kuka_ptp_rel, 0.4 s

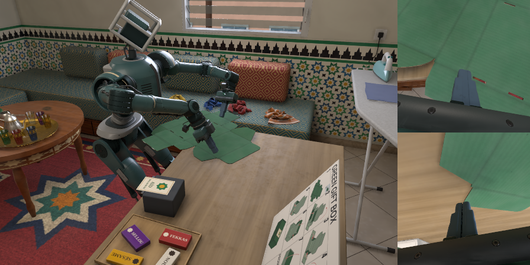R joints 112 45 -122 114 -114 57 -106, 518 -186 57, 51 3 -86, -8 100 -1, 0. L joints 64 58 -64 106 107 -71 114, 434 155 59, -4 -63 -78, -96 24 -14, 0. Torso joints 289. Base. Camera 893 -1221 725, -35 81 -47, 92 39 -2

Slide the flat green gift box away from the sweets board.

R: PTP_REL {A1 4.87, A2 2.19, A3 -0.81, A4 9.59, A5 11.35, A6 5.38, A7 -2.36}
R: GRIP(5.0)
L: PTP_REL {A1 3.14, A2 5.62, A3 -0.66, A4 7.73, A5 -5.16, A6 -10.92, A7 -15.74}
L: GRIP(0.4)
